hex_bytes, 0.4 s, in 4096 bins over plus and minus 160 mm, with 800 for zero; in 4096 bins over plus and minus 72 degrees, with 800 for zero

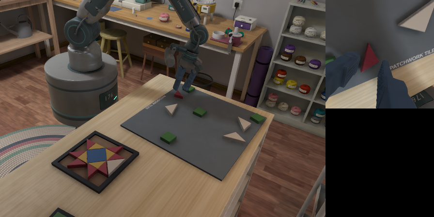R 102 619 1071, -28 95 -11, -89 -30 -34, 34. Base. Camera 676, 4 57 82, 100 -6 0

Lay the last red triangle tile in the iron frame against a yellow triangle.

81380F7FE8008008009EE800800800
